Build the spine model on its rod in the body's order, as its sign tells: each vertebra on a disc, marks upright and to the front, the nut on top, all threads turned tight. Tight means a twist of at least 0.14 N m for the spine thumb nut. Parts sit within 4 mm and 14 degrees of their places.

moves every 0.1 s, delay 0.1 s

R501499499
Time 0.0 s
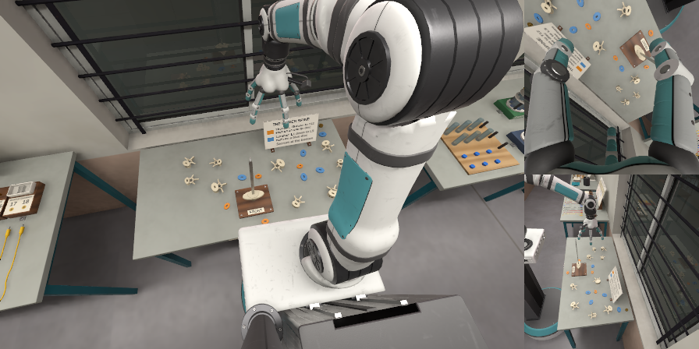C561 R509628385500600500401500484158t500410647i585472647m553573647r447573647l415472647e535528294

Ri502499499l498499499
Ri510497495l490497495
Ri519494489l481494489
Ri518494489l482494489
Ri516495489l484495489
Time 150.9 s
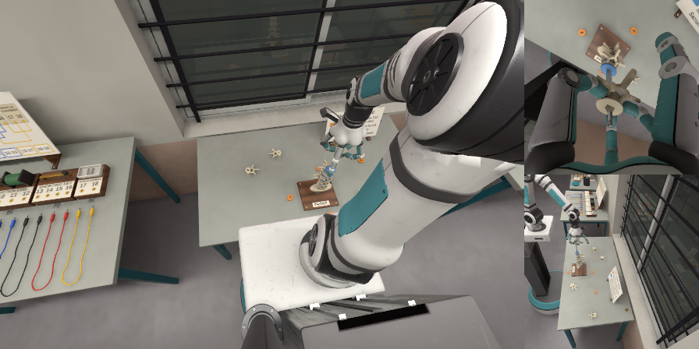C561 R568654356513599497597487482034t500476632i592470643m514520632r485521632l408470643e545525284

R501516500497500481500
R501518501496500480500
R500516500496500481500
R500518500497500482500
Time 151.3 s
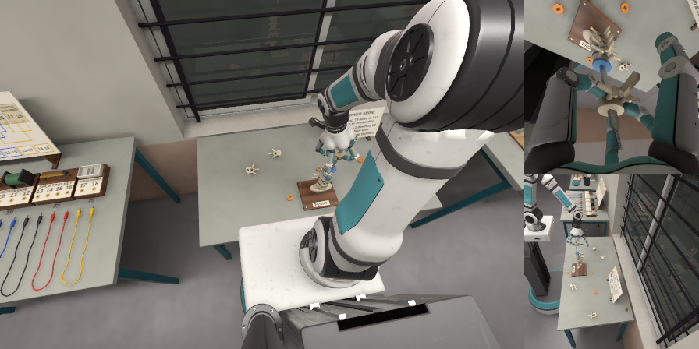C561 R568660356539592493590460484037t500475632i592470643m514521633r484523633l408470643e542528294

R500523500498500484500i501500500m499497498r503495497l499500500
R499530500499500490500
R500536499
R501531499m498497498
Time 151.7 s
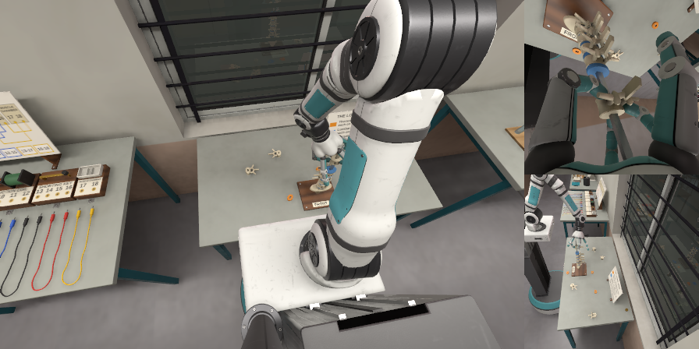C561 R569671357555583490581444485037t500477630i593470643m515521633r483524634l407470643e539534310

R501521499m497497498
R500511499500500500500
hold
hold
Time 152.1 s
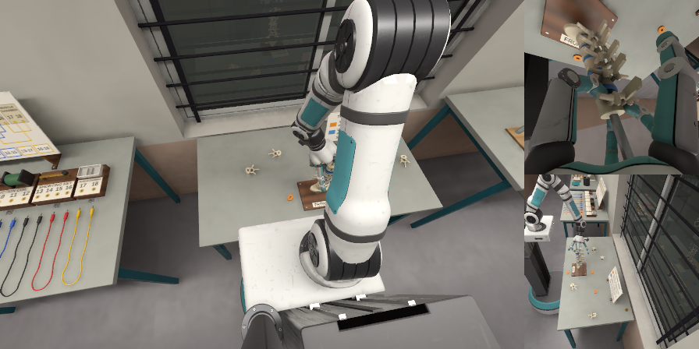C561 R568679356555583490581444485037t500477630i593470643m515521633r483525634l407470643e538537315

hold
Rt500500501m498498499r502496498
Rt500501500m500499500r500499500
R499500499t500499500m500501500r500501500
R498498500m501501500r500501500
R492493501t500498500r500500499
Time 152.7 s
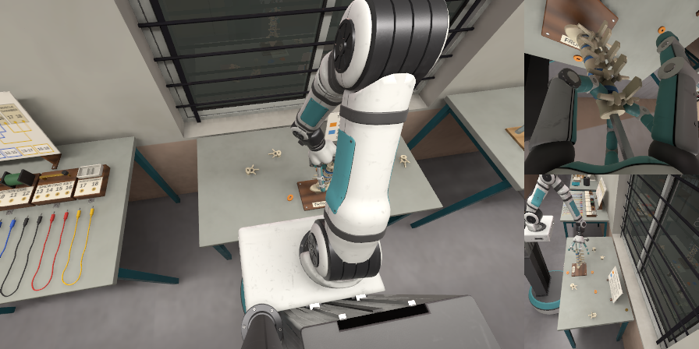C561 R568679356555583490582444485039t500477630i593470643m516523634r482526635l407470643e538537316

R484488502t500498500m501501499r500500499
R470490505t500496500m501502499r499500499
R458496507500499501500t500496500i501500499r500500499l499500499
R452506509500495505500t500496501i509497494r500499499l491497494
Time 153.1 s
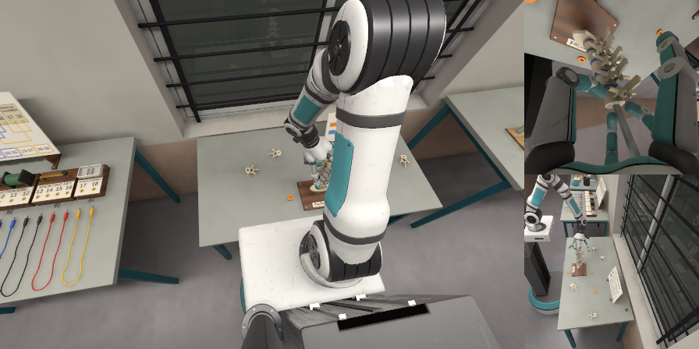C561 R558676358555583490582444485044t500474630i593470643m518524633r481528634l407470643e532537314

R453513510501490510500t500497502i514495491l486495491
R463523509501484518500t500497502i514495490r501498499l486495490
R475531507500480524500i511496492l490496492
R486531505499482522500i507498494l494498494
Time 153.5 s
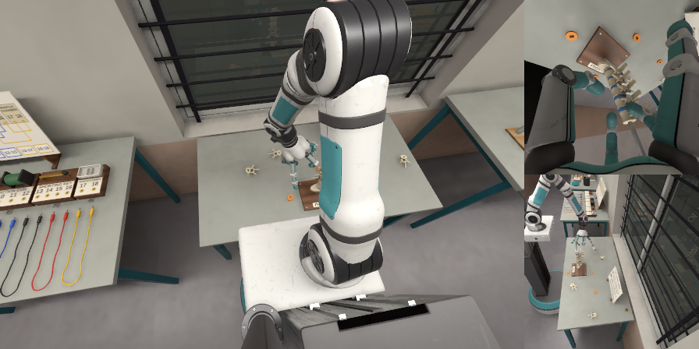C561 R539684363539592500592461501047t500470632i607465634m518525633r481526633l393465634e530538316

R492529505498486519500r500499499l496499496
R494527505498488517500i501500499l497499498
R496528505498488515500i504499496l499500500
R496532504498486512500i504499496l499500500
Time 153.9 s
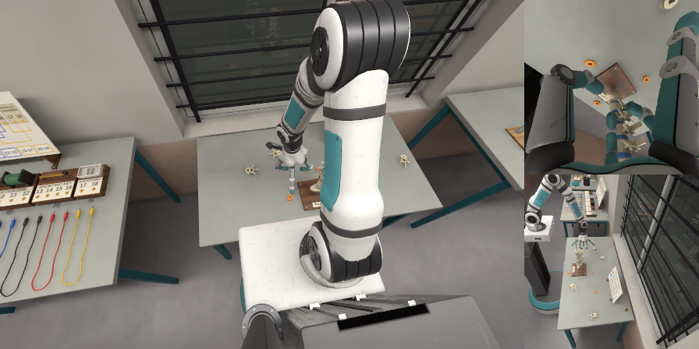C561 R534698365513599502597487522047t500469633i609465632m518525633r481525633l387463629e534544324

R496535504498485509500i504499496
R496537504498485507500i504498496
R496540502499485504500
R498540500500487501500i503499497
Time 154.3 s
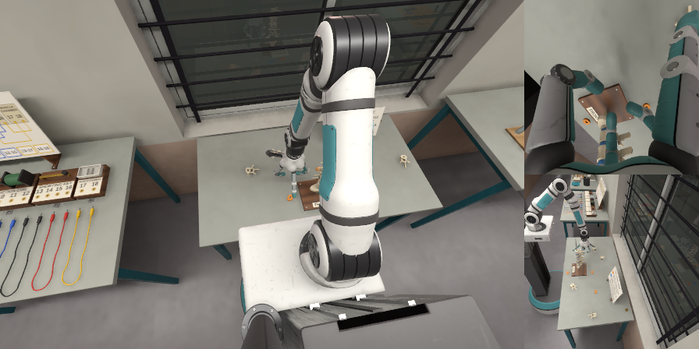C561 R531714367500600499590500543047t500469632i612464630m518525633r481525632l387464629e535556337

R499533499500493500500i500500499
R500522499
R501510499501499501500
Ri501500500
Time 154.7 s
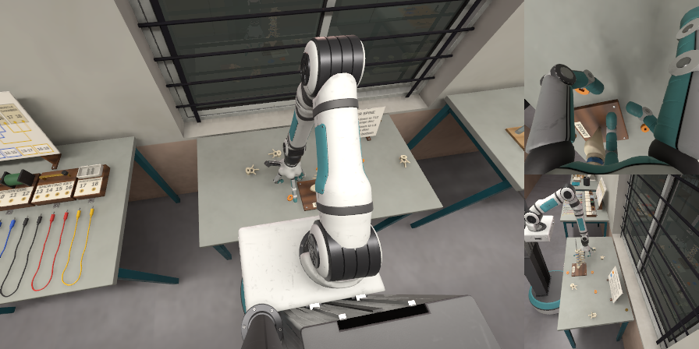C561 R531727367500600499586500551047t500469632i612464629m518525633r481525632l387464629e534565343

R501499499i500500501
Ri500500501
R500501502
R498505508503500500500
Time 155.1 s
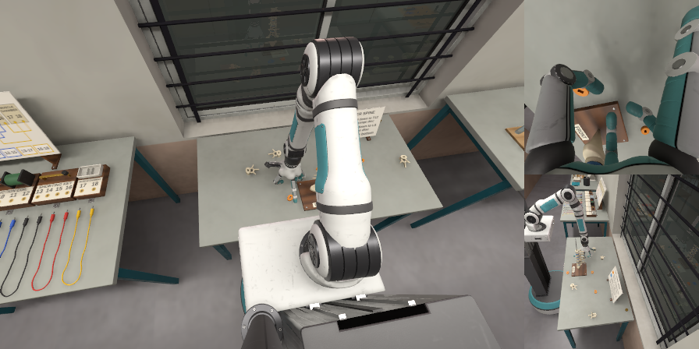C561 R531727368499600500586501552047t500469632i613463629m518525633r481525632l387464629e534566344

R496509515505500501500
R495512520506500502500
R496514519506500501500
R497512513505500501500
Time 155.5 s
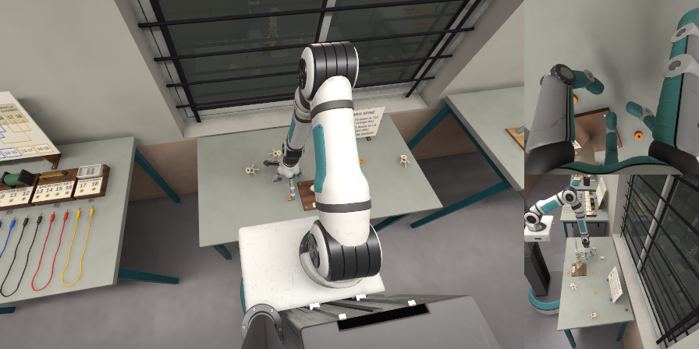C561 R529732375498600507586498552047t500469632i612464631m518525633r481525632l387464629e533571347

R498509508503500501500
R499508505502500501500
R499508504502500501500
R500508501
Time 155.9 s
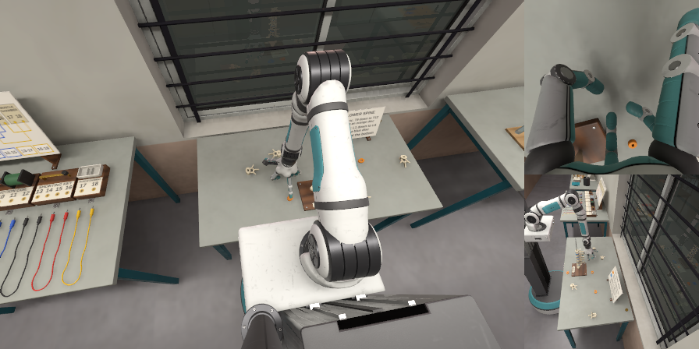C561 R528736379498599511586496551047t500469632i611464631m518525633r481525632l387464629e532575349

R499506499
R493502498
R487500497l499500499
R485500496
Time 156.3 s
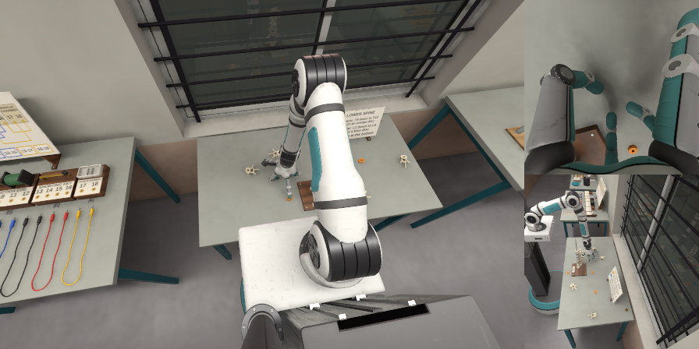C561 R525739378498599511586496551047t500469632i611464631m518525633r481525632l387464629e529577349

R487500497
R493499499l501500501
hold
Rl502500502
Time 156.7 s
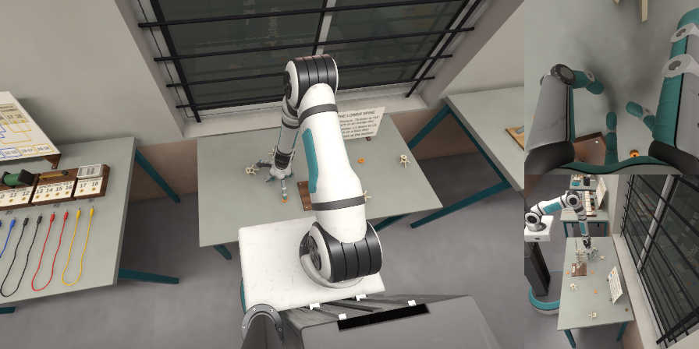C561 R521739378498599511586496551047t500469632i611464631m518525633r481525632l385463628e527577349

Rl501499501
R501498500l500499500
R501494498500499500500
R502490496500498500500l502500501
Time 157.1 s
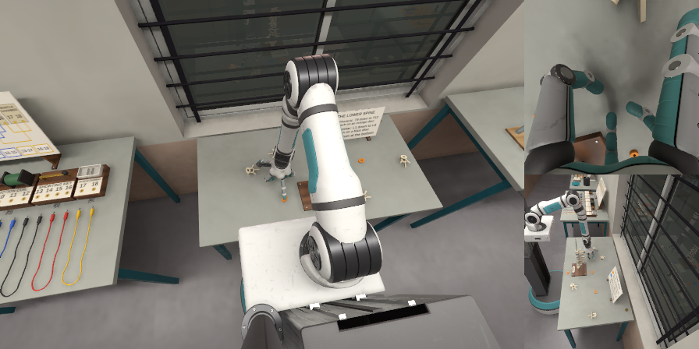C561 R521738377497599511585496552047t500469632i611464631m518525633r481525632l386463628e527576348

R502488495500498499500l501501501
R502488494499498499500
R504488485498494498500
R509487468496486497500
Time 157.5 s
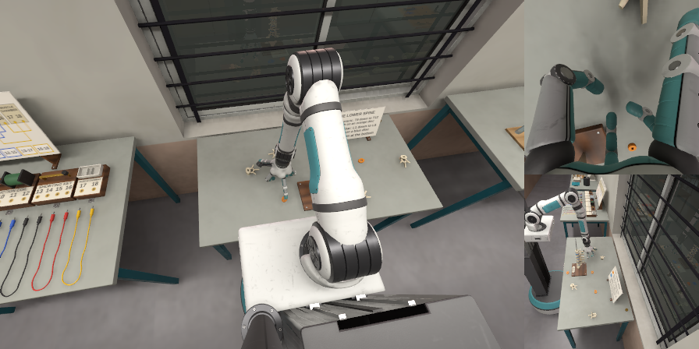C561 R522733374498599510582496557047t500469632i611464631m518525633r481525632l387463629e528571346

R510489462495484497500
R509494470496488498500
R507498478498491499500
R506500481498492499500
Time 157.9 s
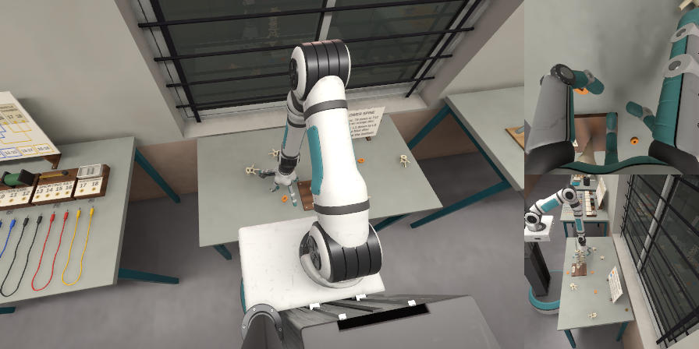C561 R525730361499600505569497572047t500469632i611464631m518525633r481525632l387463629e529566344

R505500481498492499500
R506499480498492499500
R507499477497491499500
R506500479497491500500
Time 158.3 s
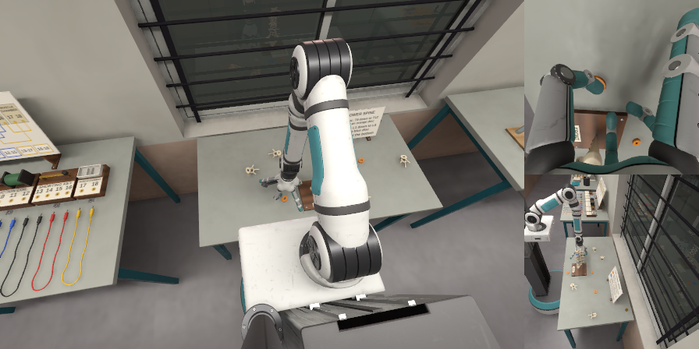C561 R528730352500600501559499581047t500469632i611464631m518525633r481525632l387463629e529566343

R504500488
R502500495500499500500
hold
hold
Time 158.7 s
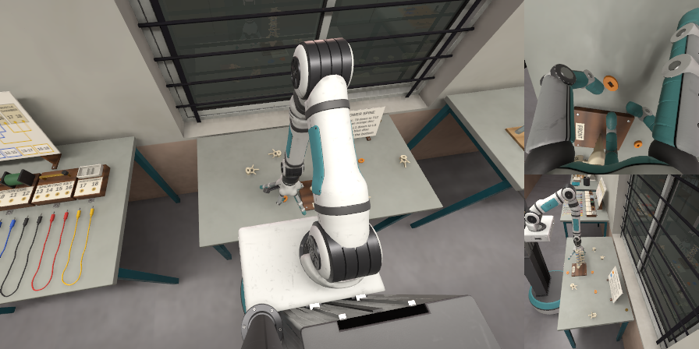C561 R528730349501600500556500583047t500469632i611464631m518525633r481525632l387463629e529566343

R500507499t500501500m499499499r501499500
R499515498m499498499
R499517498500501501500t500503499i499500501m497496498r502497499l504501503
R500516499t500501500i501499499m500499500r501499500l499500500
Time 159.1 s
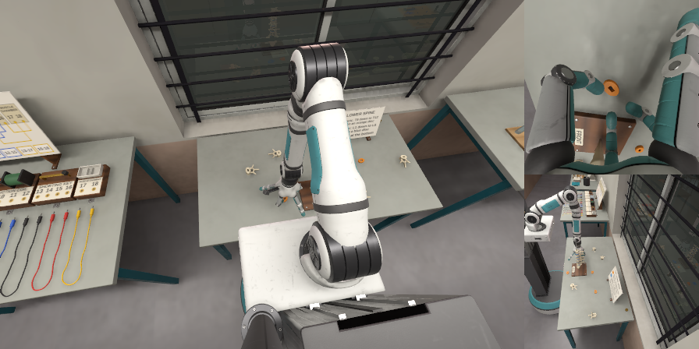C561 R528735348500600500556500583044t500470632i611464631m517524632r482524632l388464630e528571346

R501515499t500500499i501500499m499499499r501498499l500500501
R500514498t500498501i502500498m501501501r500501501l498499498
R500512499i501500499m499500500r501500500
R501510499t500501499i498500502m499498499r502498499l502500501
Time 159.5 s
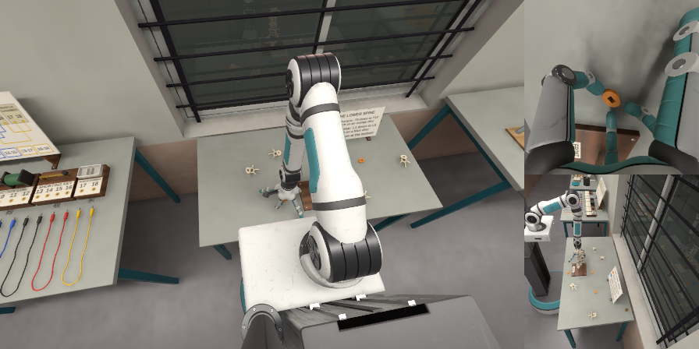C561 R528742348500600500556500583043t500469633i612464630m517523632r483523632l390464631e528577349

R501506499t500505497i494502505m497496497r503496497l503501503
Rt500504498m498497498r502496498l505502504
Ri494502505m499499500r500499500l506502505
Rt500497502i503499497m503504502r497504502l498499498
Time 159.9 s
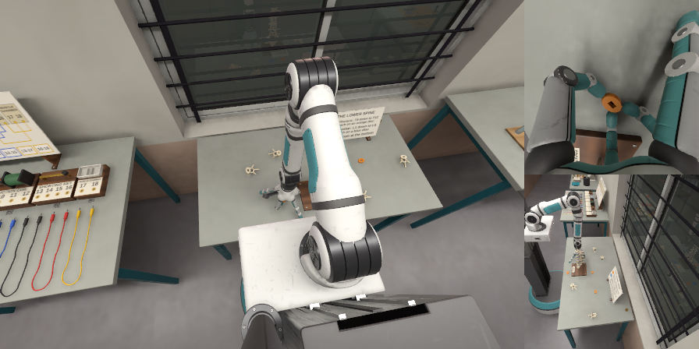C561 R528743348500600499556501583035t500474630i610465632m515520630r485520630l391465633e528579350

Ri504498496
Ri504498496m503503502l497499497
R501501500t500498502i502499498m502503502r498503502l497499497
R501502500
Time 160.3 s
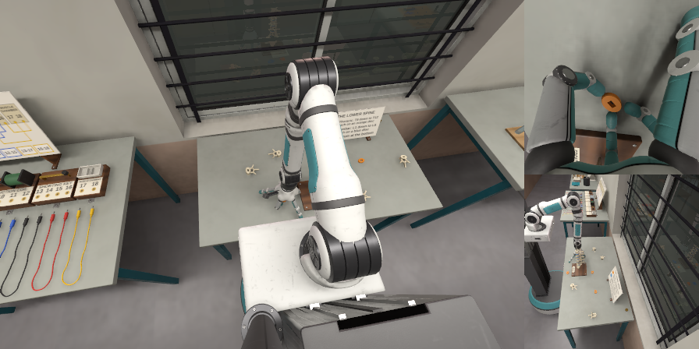C561 R528743348500600500556500583040t500472631i613463628m516522631r484522631l388463630e528579350

Ri499500501m502503503r498503503
hold
Rt500498502
Rt500497502m503504503r497504503
Rt500500502m501501502r499501502
Rt500504502m498498502r502497502
Rt500508501m496494501r504494501
Rt500510501m494492501r506492501
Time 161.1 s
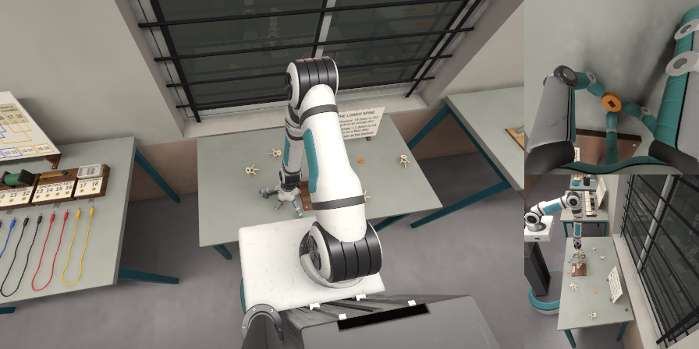C561 R528743349500600500556500583037t500474632i613463629m516522632r484521632l387463629e528579350

Rt500510501m494491501r506492501
Rt500498499i499501501m500501499r500501499l501501501
Rt500500497i495502504m500500497r501500497l506502505
Ri494502505m500500497
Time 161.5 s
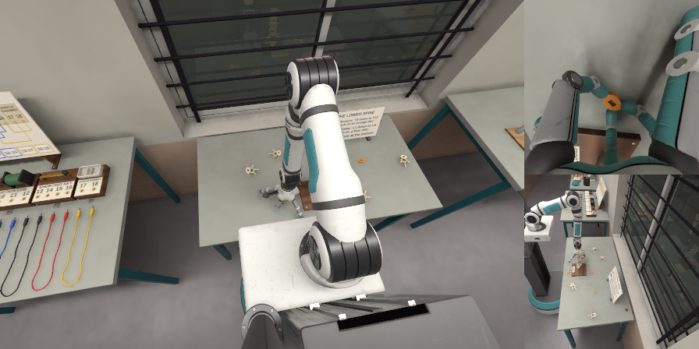C561 R528743349500600500556500583030t500478633i612463630m514518633r486518633l388464630e528579350

Ri494502505r501500500l506502505
Ri494502505l506502505
hold
hold
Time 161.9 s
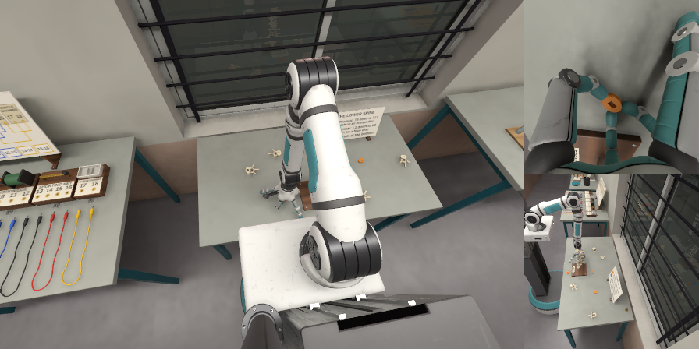C561 R528743349500600500556500583030t500478631i609465632m514519631r486519631l391465632e528579350

R500501499
hold
R501500499t500501500i494502505m499499500r501498500l506502505
R501497499
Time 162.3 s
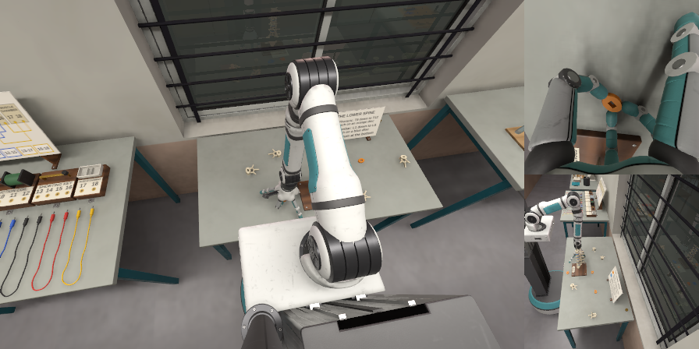C561 R528743348500600500556501583031t500477631i609465633m514519631r486519631l392465633e528579350

R501487499i494502505l506502505
R500474500t500502499i494502505m499498500l506502505
R500459499500496500500i494502504l506502504
R500450498500491500500i496501503l503501502
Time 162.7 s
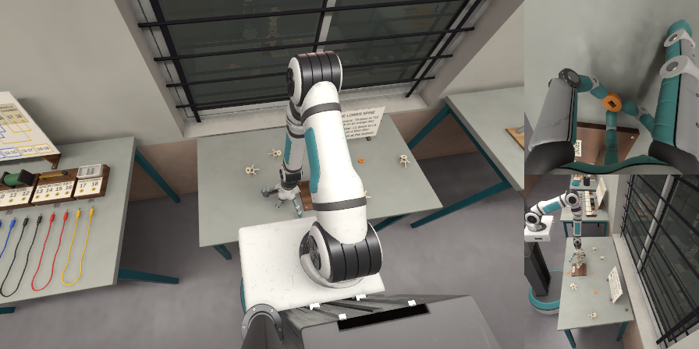C561 R528735348500600500556500583030t500477632i603467638m514519632r486518632l398467638e529568344

R500452497499486500500i498500501
R499459496498483500500i499500501l502500501
R499462497498482500500i499500500m498499499
R498456496498477501500
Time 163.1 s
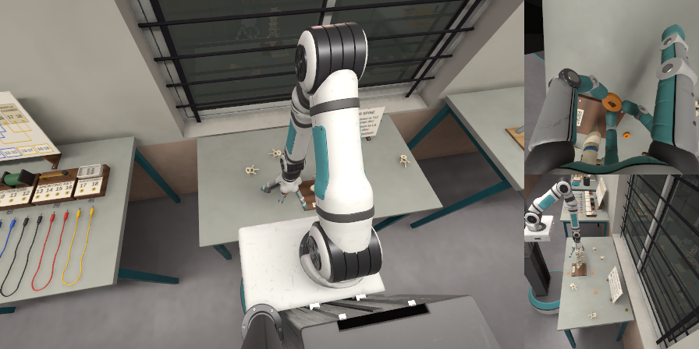C561 R527715347500600499536501593030t500477632i600467640m514518632r486518632l401468640e530550331

R498446495497469501500i502500499l502501501
R499440494496464501500m499498499l502501501
R501439495496462500500i506498496l502501501
R505440497497462500500t500502500l502501501
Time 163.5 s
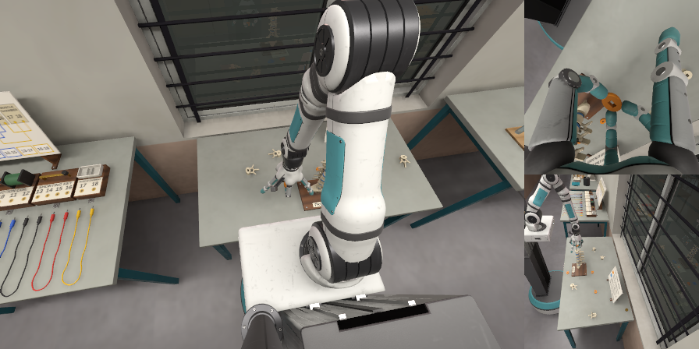C561 R526692345501600495489505599030t500477632i599468641m514519632r486518632l404469642e534533307

R510441499497462499500l503501501
R518443502498461499500m498498499r502498499
R525445504499462499500
R532448507500463500500t500503499
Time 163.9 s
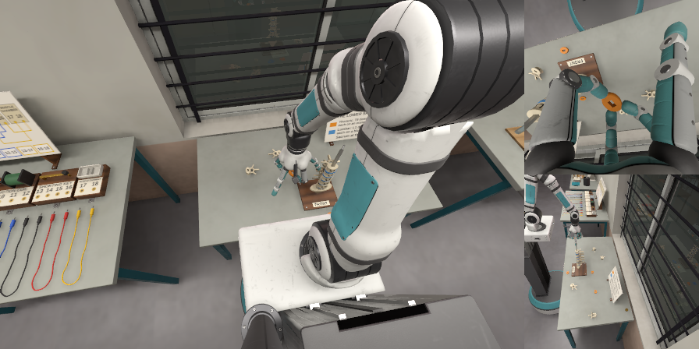C561 R531666345505600494436508576030t500477633i602467639m514518632r486518632l407470643e540525282

R537451510500463500500
R541456512500464501500
R543462513500466502500
R544467513501468502500
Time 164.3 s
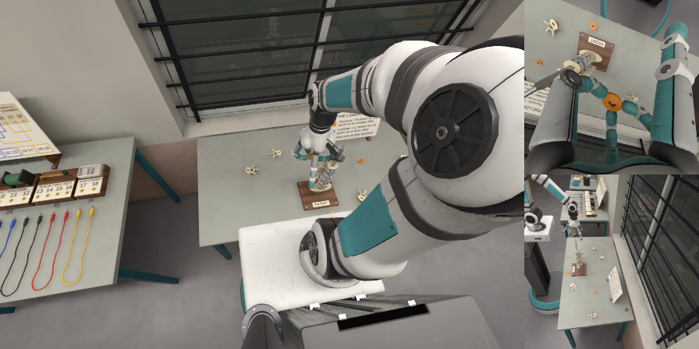C561 R547646350505600498405506532030t500478633i602467639m514518632r486518632l407470643e542524268

R545471514501469503500
R540479513500473503500
R530492510500480502500
R519500506500488501500
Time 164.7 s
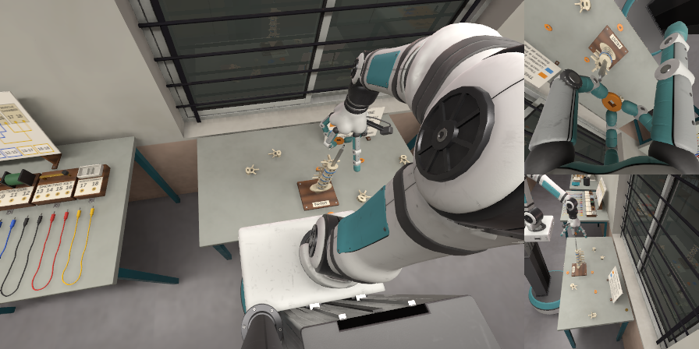C561 R564635355500600500401500489030t500478633i602467639m514518632r486518632l407470643e542524270

R508501502500495500500
hold
hold
hold
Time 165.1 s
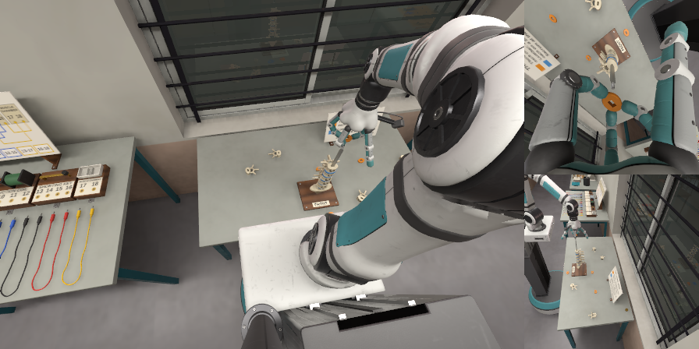C561 R567636356500600500402500482030t500478633i602467639m514518632r486518632l407470643e542524271

R502508499500502500500
R503516497500504500500
R502516497500504500500
R501513499
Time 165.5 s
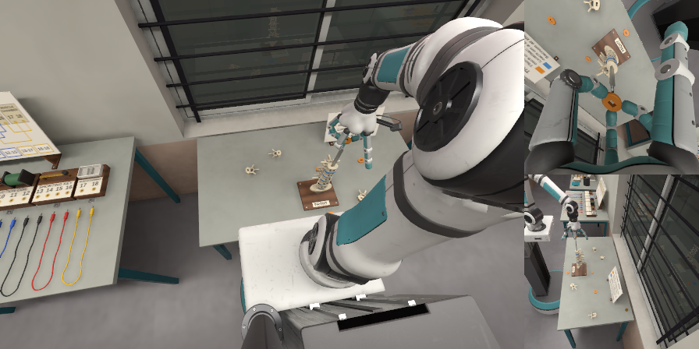C561 R568640356500600500401500485030t500478633i602467639m514518632r486518632l407470643e543524273

R501510500
R501508499
R501504499
hold
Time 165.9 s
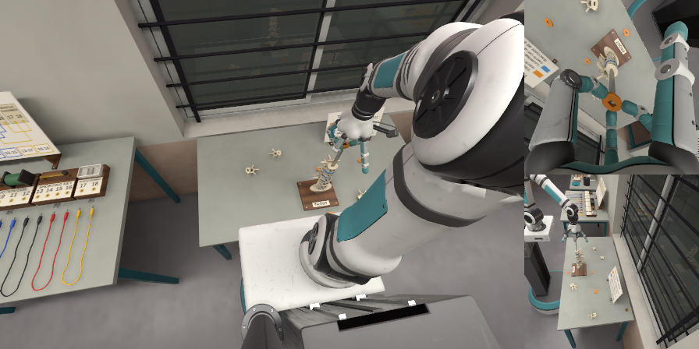C561 R568644356500600500401500486030t500478633i602467639m514518632r486518632l407470643e544524275

hold
R500507499
R500514500
R501516500500501503500
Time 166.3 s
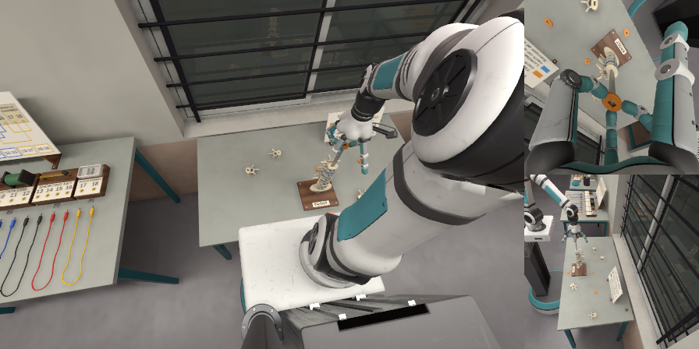C561 R568647355500600500401500486030t500478633i602467639m514518632r486518632l407470643e544524278

R501515500499501506500
R502514499499500510500
R501512499499500513500
R501511500498500516500
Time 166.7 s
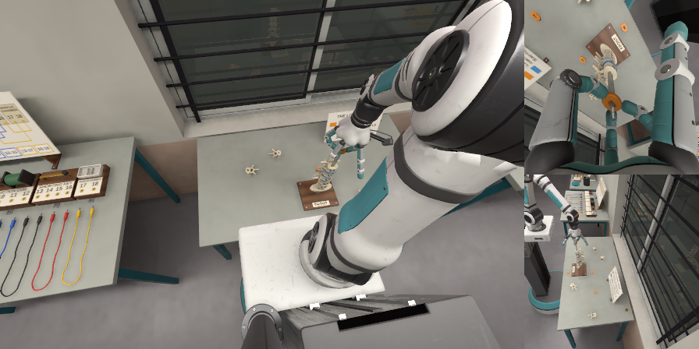C561 R568653355489599498402489487030t500478633i602467639m514518632r486518632l407470643e548525285

R501512500498500517500
R501513500498500517500
R501513499498500518500
R501513499498500518500
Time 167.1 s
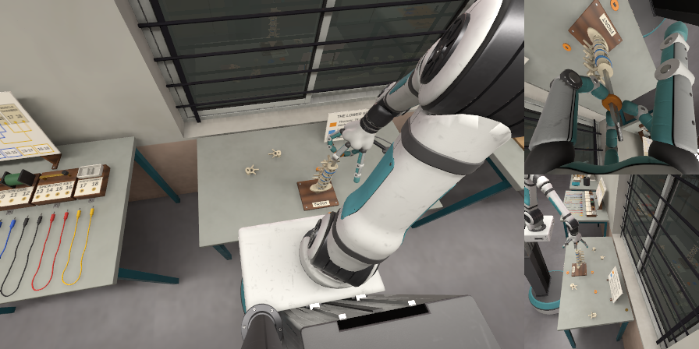C561 R568658356464593495408464488030t500478632i602467639m514519633r486519632l407470643e557529296

R501515500498500516500
R502521500498500512500
R502526499499500507500t500501499
R502524499
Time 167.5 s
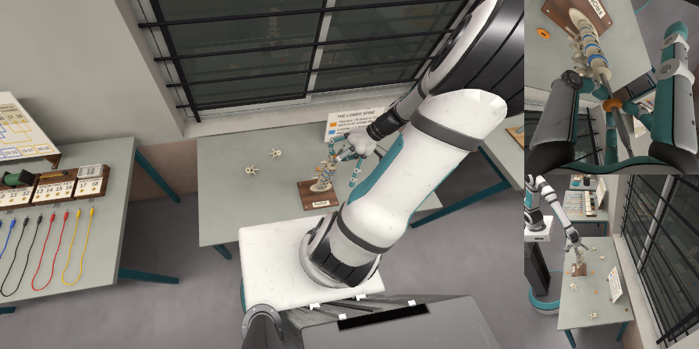C561 R567666355445583492418444489029t500480632i602467639m515519633r486519633l407470643e567536307

R501517499
R501508499r502498499l499500500
R500502499i501500499l497499499
Ri502500499l496499498
